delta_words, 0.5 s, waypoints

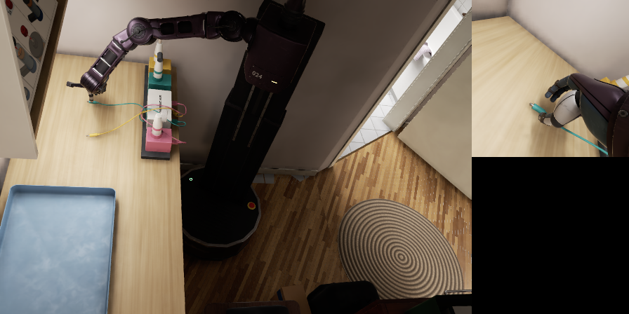R -282 1247 1187, -6 100 0, 2 0 100, 30, tips 12 18 104, 20 61 105, 5 61 105, -8 34 55, -18 33 50. Base. Camera 1290, 19 77 61, 97 -24 0

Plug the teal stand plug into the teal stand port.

R down 7 open 1t500501500r500500499l500500500 B500500500
